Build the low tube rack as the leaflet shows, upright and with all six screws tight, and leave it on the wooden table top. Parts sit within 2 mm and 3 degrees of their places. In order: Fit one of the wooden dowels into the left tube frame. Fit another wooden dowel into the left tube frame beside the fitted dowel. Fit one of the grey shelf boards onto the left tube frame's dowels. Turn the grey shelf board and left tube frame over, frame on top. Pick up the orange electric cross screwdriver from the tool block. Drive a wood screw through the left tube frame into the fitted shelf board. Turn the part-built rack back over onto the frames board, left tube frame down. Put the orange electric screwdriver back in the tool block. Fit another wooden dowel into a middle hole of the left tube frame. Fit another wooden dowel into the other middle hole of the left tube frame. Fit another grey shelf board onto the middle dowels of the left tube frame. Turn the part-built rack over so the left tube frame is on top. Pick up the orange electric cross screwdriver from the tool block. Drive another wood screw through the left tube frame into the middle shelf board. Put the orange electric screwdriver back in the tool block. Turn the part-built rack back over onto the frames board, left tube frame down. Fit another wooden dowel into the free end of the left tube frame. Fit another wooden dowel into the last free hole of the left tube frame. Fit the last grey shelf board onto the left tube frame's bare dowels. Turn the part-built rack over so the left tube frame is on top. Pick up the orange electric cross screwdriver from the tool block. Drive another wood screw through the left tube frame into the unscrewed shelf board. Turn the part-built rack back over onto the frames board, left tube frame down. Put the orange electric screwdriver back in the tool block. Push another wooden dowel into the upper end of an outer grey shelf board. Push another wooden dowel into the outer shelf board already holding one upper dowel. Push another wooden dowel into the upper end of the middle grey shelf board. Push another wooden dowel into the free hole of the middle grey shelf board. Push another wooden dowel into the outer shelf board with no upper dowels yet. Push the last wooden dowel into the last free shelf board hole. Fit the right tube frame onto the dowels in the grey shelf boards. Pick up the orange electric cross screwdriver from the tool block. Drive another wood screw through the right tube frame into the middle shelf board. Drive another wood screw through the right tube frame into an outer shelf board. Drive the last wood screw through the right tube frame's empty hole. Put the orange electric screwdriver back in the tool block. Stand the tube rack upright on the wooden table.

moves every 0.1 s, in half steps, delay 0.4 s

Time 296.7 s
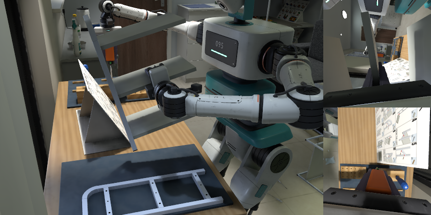C525 R433611618502600491401500483042e500565651 L490579488471503596530595506012e583571407

L507554503517500450500
L505568505515500450500
L505578505516502448500
L503592505516502448500e471528511
L501598504515500452500e467532514
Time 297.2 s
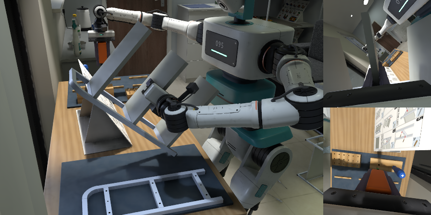C525 R422617629499600497403498477042e495564648 L492590488472501596574564521012e583571407

L499594504510500459500e466534516
L499580506508500467500e468532516
L499556504504500480500
L502536502501500492500
L502518500500500498500
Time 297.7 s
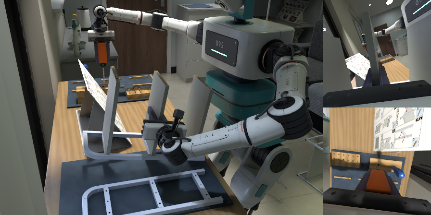C525 R422617629499600497403498477042e495564648 L492615489474500596595515526012e576579410

L502512500
R502498500 L500508500500498500500
L500504500
hold
L500504500
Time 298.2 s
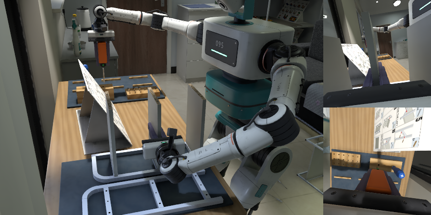C525 R422617629499600497403498477042e495564647 L492628490474501597597500526012e571585413

hold
hold
hold
hold
hold
R498498498
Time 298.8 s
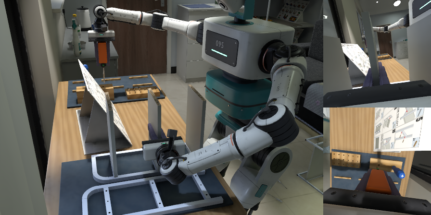C525 R423617629499600497403498477042e495564648 L492629490474500597597500526012e570586414

hold
hold
R500496500
hold
hold
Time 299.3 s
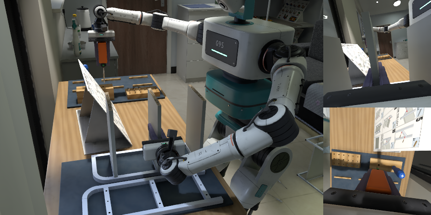C525 R422617629499600497403498477042e495564647 L492629490474500597597500526012e570586414

hold
hold
hold
hold
hold
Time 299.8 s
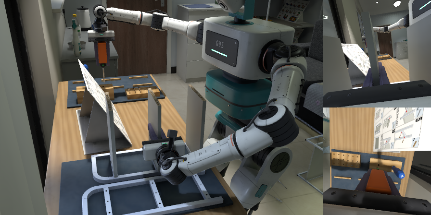C525 R422617629499600497403498477042e495564647 L492629490474500597597500526012e570586414

hold
hold
hold
hold
L500496500500500502500
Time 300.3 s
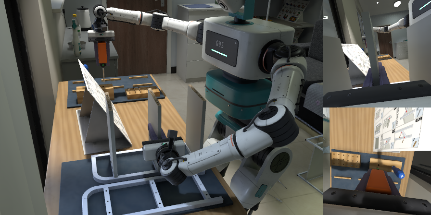C525 R422617629499600497403498477042e495564647 L492629490474500597597500526012e570586414

L500496500
hold
hold
hold
hold
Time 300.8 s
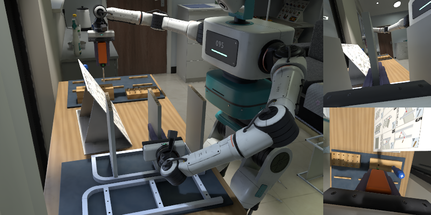C525 R422617629499600497403498477042e495564647 L492629489474499596596500526012e571586414

hold
hold
hold
hold
hold
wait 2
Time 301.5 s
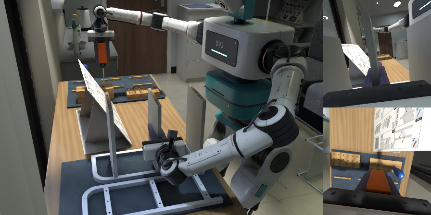C525 R422617629499600497403498477042e495564647 L492629489474499596596500526012e571586414

hold
hold
L500496500500500502500
L500500500500500500533
hold
hold
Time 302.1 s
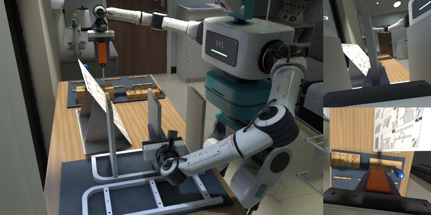C525 R422617629499600497403498477042e495564647 L492629489474499596596500526012e571586414

hold
hold
R500498500
hold
R498500498 L503504494
R497504495500498498500 L505506487499500496500
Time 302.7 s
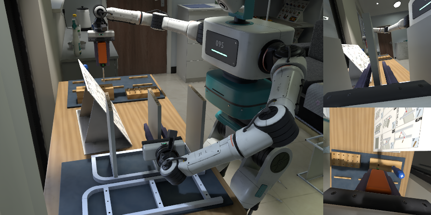C525 R422617629499600497403498477042e495564647 L492628489474499596596500526045e570586414

R494508491502496498500 L510502469
R490512488502496498500 L514496450
R494516491 L517496432
R497518495 L521498422
R498524500500498500500 L523500419
